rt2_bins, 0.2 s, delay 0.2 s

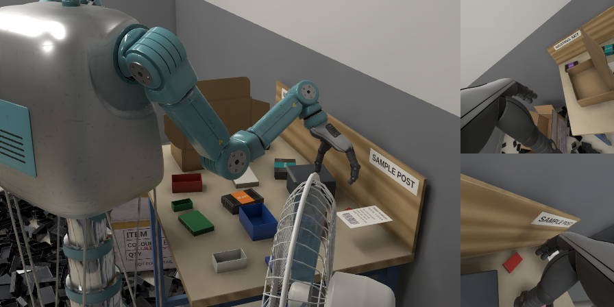R 465 -452 124, -1 0 -100, -1 -100 0, 84, tips 15 -3 124, 21 96 126, 4 96 125. L 383 273 373, 0 0 -100, -99 14 0, 96, tips 15 12 123, 21 -106 124, 4 -106 125. Base. Camera -679 -951 713, 74 54 -40, 59 -81 0

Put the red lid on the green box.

0 133 115 98 128 128 119 32 128 128 128 128 128 128 128 128 128 128 128 128 128 128 128 0 128 128 128 128 128 128 128 128 128 128 128 128
